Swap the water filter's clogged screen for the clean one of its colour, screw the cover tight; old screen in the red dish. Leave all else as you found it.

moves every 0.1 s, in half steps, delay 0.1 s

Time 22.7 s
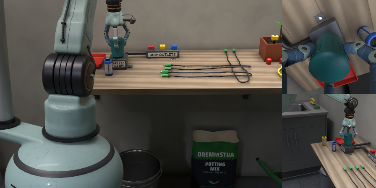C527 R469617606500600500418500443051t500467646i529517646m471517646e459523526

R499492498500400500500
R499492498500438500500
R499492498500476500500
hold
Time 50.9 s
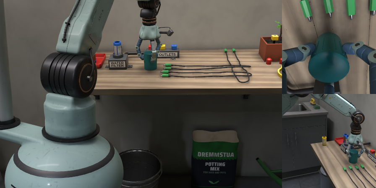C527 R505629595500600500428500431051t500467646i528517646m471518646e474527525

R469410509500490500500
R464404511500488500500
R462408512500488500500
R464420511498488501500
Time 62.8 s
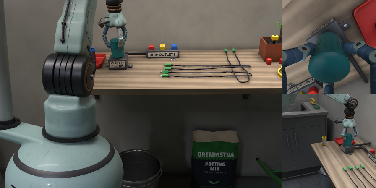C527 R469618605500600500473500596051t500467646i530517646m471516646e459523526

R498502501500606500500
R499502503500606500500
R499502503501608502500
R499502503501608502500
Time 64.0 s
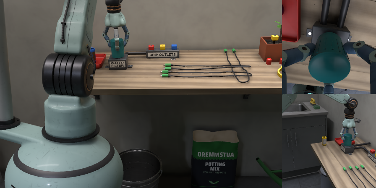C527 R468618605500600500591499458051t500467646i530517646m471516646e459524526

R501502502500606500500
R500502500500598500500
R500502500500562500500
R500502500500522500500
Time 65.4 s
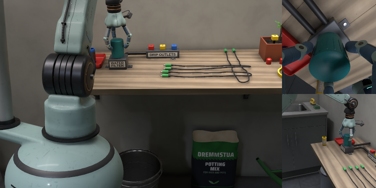C527 R468618605500600499536499407061t500461646i534520646m467519646e459524526

R500500500500390500500i501500500
R500500500500390500500
R500500500500392500500
R500500500500392500500
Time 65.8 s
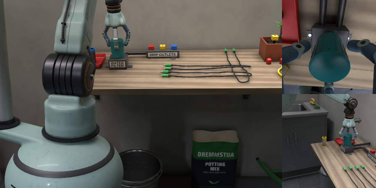C527 R468618605501600500587499451068t500458646i536521646m464521646e459523526

R500500500500392500500
R500500500500392500500
R500500500500392500500
R500500500500392500500
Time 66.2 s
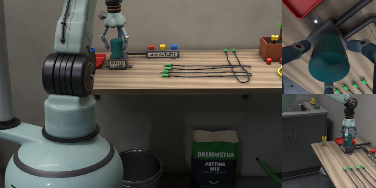C527 R468618606500600500596500529068t500458646i536521646m464521646e459523526

R500500500500392500500
R500500500500392500500
R500500500500390500500
R500500500500390500500
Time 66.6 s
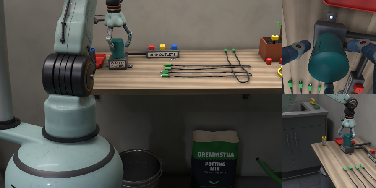C527 R468618606500600501535500594068t500458646i536521646m464521646e459523526

R500500500500390500500
R500500500501392497500
R501500502502392499500
R500500500500392500500
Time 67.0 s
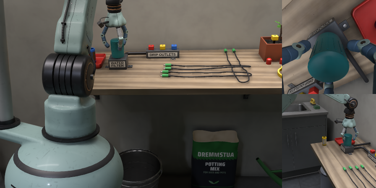C527 R468618606500600500456499590068t500458646i536521646m464521646e459523526

R502500499500392500500
R500500500499390498500
R500500500499392498500
R500500500500392500500
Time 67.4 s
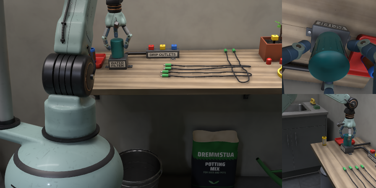C527 R469618606499600500408499540068t500458646i536521646m464521646e459524526

R500500500500390500500
R500500500500392500500
R498500501500392500500
R500500500500392500500
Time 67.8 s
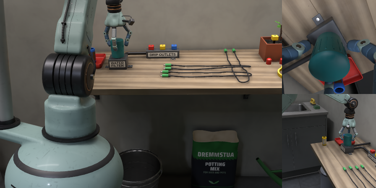C527 R469618606500600499413499452068t500458646i536521646m464521646e459524526

R500500500500398500500
R500500500500436500500
hold
hold
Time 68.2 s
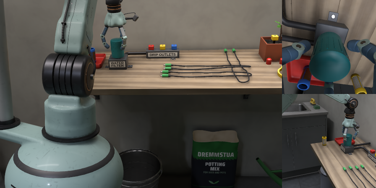C527 R468618606500600499462499408068t500458646i536521646m464521646e459524527

hold
R500502500t500511500i490494500m510494500
hold
R500502500t500511500i490494500m510494500
R500500500500502500500t500499500i499500500m502499500
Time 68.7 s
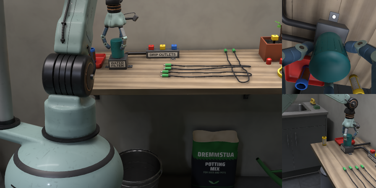C527 R468618606500600499463499407055t500465646i531518647m469517647e459524527

R500502500500522500500t500510497i486492495m514492495
R500504500500546500500t500522492i472484487m527484487
R500502500500574500500t500530487i463480479m535479479
R500502500500594500500
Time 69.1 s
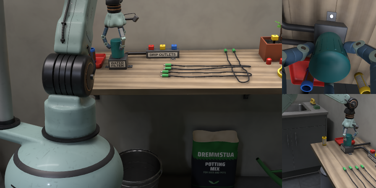C527 R468618606500600499448499415052t500466646i530517646m471517646e459524527

R500502500500604500500i465481480
R500502500500606500500t500528488
R498502501500606500500
R498502501500606500500
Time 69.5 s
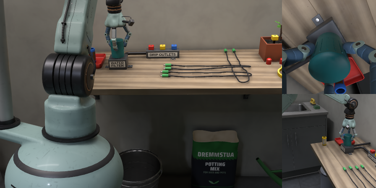C527 R469619606500600499404500472051t500467646i530516646m471517646e459524526

R498502501501608502500
R498502501501606502500
R498502501500606500500
R498502501500606500500
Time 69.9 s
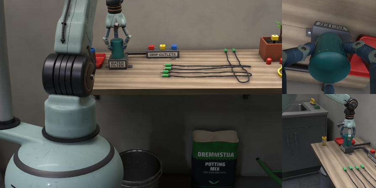C527 R469619605499600500413499549051t500467646i530516646m471517646e459524526

R498502501500604500500
R498502501501606502500
R498502501501608502500
R498502501500606500500
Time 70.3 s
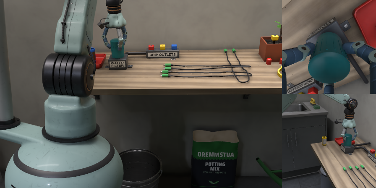C527 R469619605500600500473500596051t500467646i529516646m471517646e459523526

R499502503500606500500
R499502503501606502500
R499502503501606502500
R499502503500606500500
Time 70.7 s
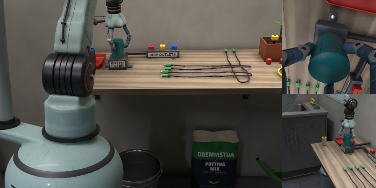C527 R469619605500600500549500587051t500467646i529516646m471517646e459524526

R499502503500606500500
R499502503500606500500
R501502502500606500500
R501502502500608500500
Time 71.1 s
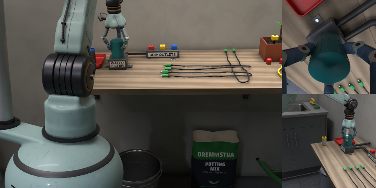C527 R469619605500600500596500526051t500467646i529517646m471517646e459524526

R501502502502606499500
R501502502502606499500
R498502501500606500500i466481481m534478480
R501502502500606500500
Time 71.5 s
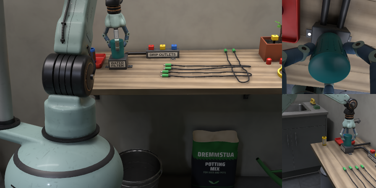C527 R468619605501600500586500449051t500467646i529517646m471517646e459524526

R501502502500606500500
R500502500500600500500
R500502500500564500500
hold
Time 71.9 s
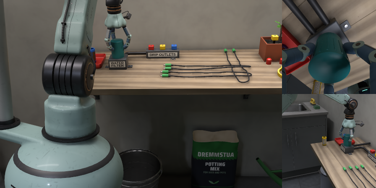C527 R469619605500600500526500404051t500467646i529517646m471517646e459524527

hold
hold
R500498500t500515495i481490493m518488493
Rt500501500i500500501m501500500
R500496500500494500500t500498500i502501500m498501500
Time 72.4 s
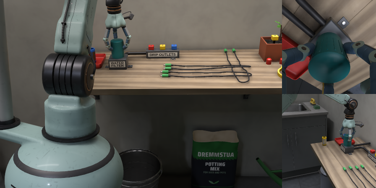C527 R469619605500600500517499401052t500466646i529517646m471517646e459524526

R498498501500482500500t500496500i503502500m497502500
R498500501500448500500t500494500i505503500m494503500
R500500500500414500500t500493500i506503500m495504500
R500500500500400500500t500496500m496502500
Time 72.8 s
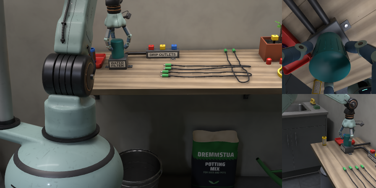C527 R468619605500600499543499410062t500461646i534520647m466519647e459524526

R500500500500398500500i502501500
R500500500500396500500
R500500500500398500500
R500500500500398500500
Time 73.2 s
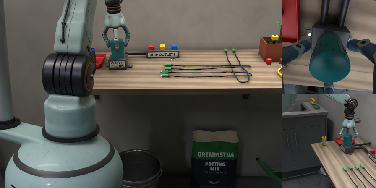C527 R468619605501600500594499465068t500458646i537521647m464520646e459524526

R500500500500396500500
R500500500500396500500
R502500499500396500500
R502500499500398500500
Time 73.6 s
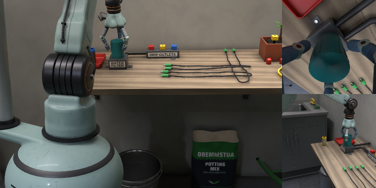C527 R468619606501600500592499540068t500458646i537521647m464520646e459524526

R500500500500398500500
R500500500500398500500
R500500500500396500500
R500500500500396500500
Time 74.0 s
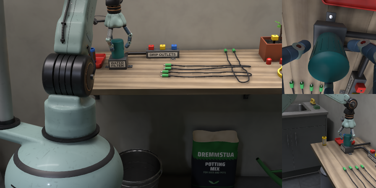C527 R469619606500600501538499593068t500458646i537521647m464520646e459523526

R500500500500404500500
R500500500500440500500
hold
hold
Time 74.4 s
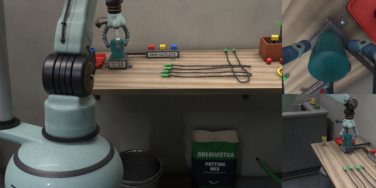C527 R468619606500600501483499599068t500458646i537521647m464520646e459523526

R500500500500500500500
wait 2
R500502500t500505500i495497500m505498500
Rt500511500i490494500m510495500
Rt500511500i490494500m510494500
R500500500500504500500t500511500i490494500m510494500
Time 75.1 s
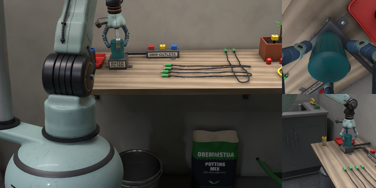C527 R468619606500600501483499599060t500462646i533519647m467519647e459523526

R500502500500522500500t500505499i494497498m506496498
R500502500500544500500t500516494i480489491m520488491
R498504501500568500500t500526489i468482482m532481482
R498504501500584500500t500530487i464480479m535478479
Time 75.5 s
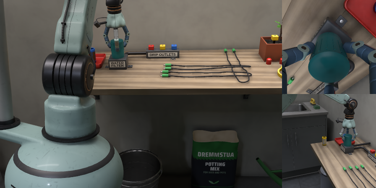C527 R469619605500600501500499600053t500466647i529517647m471518647e459523526

R500502500500590500500t500529487
R500502500500592500500
R500502500501592502500
R500502500501592502500i466480480
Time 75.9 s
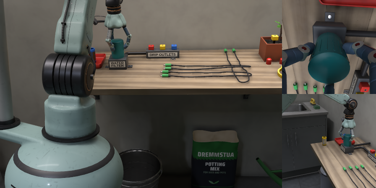C527 R468619605501600500560499580051t500467646i528517646m471518646e459524526

R501502502500590500500
R500502500500588500500
R500502500500576500500
R500502500500562500500
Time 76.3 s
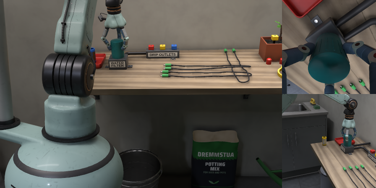C527 R469619605501600500594499533051t500467646i529516646m471518646e459524526

R499500503500554500500i464482480m532476480
R499500503500554500500
R501502502501554502500
R501502502501552502500i461486480m530471480
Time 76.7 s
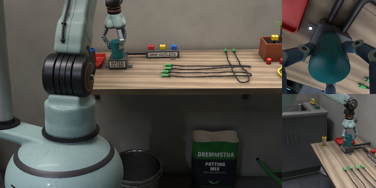C527 R469619605501600500599499488051t500467646i530514646m473520646e459524526

R501500502500542500500i459490480m527468480
R501500502500530500500i457494480m523464480
R500500500500488500500i458497481m522461480
R499500496i459500482m522459480
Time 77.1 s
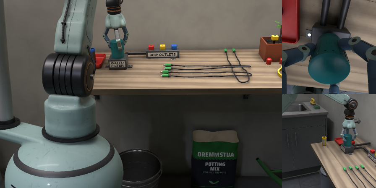C527 R469620606500600500590500456050t500467646i531506645m478527645e459524527

Ri460500482m523459479
hold
Ri461500482m525459478
Rt500515495i479496492m518477491
R498500494t500499500i500499500m501500500
R498498494t500498500i502501500m498501500
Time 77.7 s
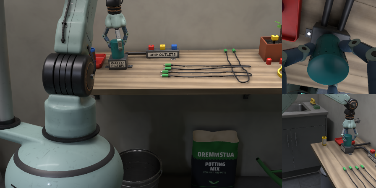C527 R469619606501600500594500466051t500467646i530509646m474525646e459524527

Rt500496500i503503500m496502500
R499488496t500490500i509509500m489502500
R499470498t500477500i520516500m479505500
R499448498t500483501i518519500m482503501
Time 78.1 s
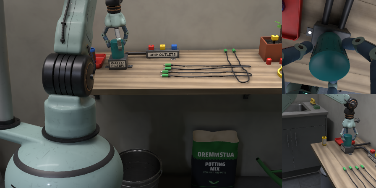C527 R468618605500600500594500465066t500459646i537514646m468527646e459523526

R499430498502498499500t500490500i510512500m488501500
R498424488508492499500i501505500m495499500
R496428476516482497500i498500500
R494434466521476494500m499499500
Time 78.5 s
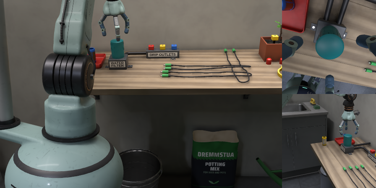C527 R468603604501600505595501469096t500445646i550528646m452529647e458518520

R495442462523474494500
R494448460523472492500i499500500
R495452462523474492500
R495460468520478491500
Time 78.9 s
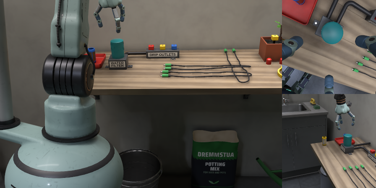C527 R467591596504597522599499489095t500445646i549528646m452528647e456507502

R498472475514484493500
R498484488508490497500
R499492496
R500498500500500500500
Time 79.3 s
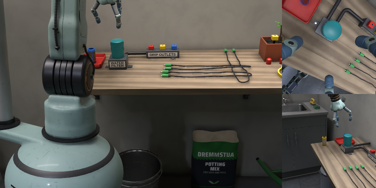C527 R466586592505595532600496498095t500445646i549528646m452528647e455502490

hold
hold
hold
hold
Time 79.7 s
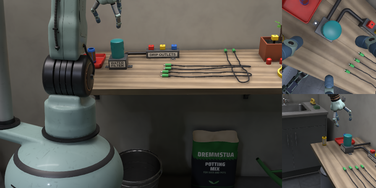C527 R466585592505595532600496498095t500445646i549528646m452528647e455502490

hold
hold
hold
hold
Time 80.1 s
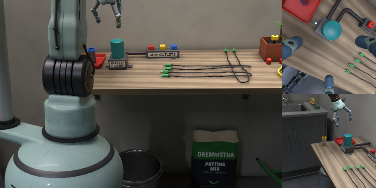C527 R466585592505595532600496498095t500445646i549528646m452528647e455502490

done
